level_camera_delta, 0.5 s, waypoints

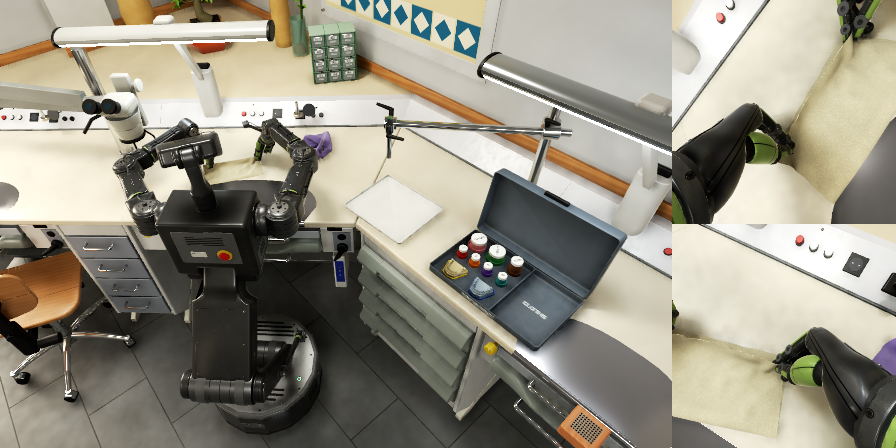R -428 1208 1619, -39 89 -25, -9 24 97, 0, tips 18 49 123, 26 54 127, 5 38 119, -10 43 56, -22 42 51. L -635 1204 1579, -7 95 -30, -24 -31 -92, 0, tips 14 -41 125, 22 -45 124, 7 -51 127, -10 -43 56, -22 -42 51. Base. Camera 1235, -4 71 70, 100 6 0

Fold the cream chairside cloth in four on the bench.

R500500500500500500500t502531481i492478490m499495496r500500500l500500500 L500500500t505461479i496515493m497522487r500500500l501501501 B500500500
